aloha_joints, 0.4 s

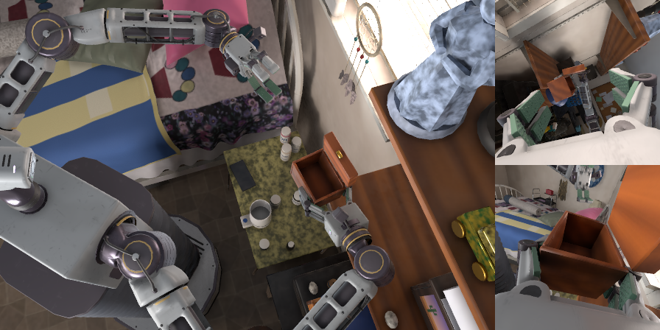R joints 103 123 -91 108 152 -74 108, 385 -534 82, 57 75 -33, 80 -60 0, 85. L joints 111 -3 -115 61 39 57 -20, 533 -321 182, -38 -93 0, -13 5 99, 106. Torso joints 489. Camera 48 -544 1013, 31 20 -93, 48 -88 -3
[1.945, -0.050, -2.005, 1.061, 0.673, 0.991, -0.355, 0.95, 1.797, 2.148, -1.597, 1.885, 2.656, -1.285, 1.890, 0.76, 0.489]

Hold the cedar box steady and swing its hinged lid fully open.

[1.943, -0.052, -2.006, 1.054, 0.672, 0.997, -0.353, 0.95, 1.787, 2.182, -1.594, 1.773, 2.594, -1.162, 1.925, 0.53, 0.489]
